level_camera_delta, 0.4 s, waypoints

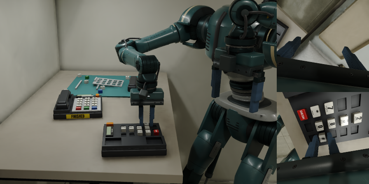R 32 453 1019, 0 100 0, -100 0 -7, 23. L 234 259 726, 0 100 0, 53 0 -85, 110. Base. Camera 497, 0 32 95, 100 -1 0

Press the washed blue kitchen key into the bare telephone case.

R500493500500500500506 L500500500
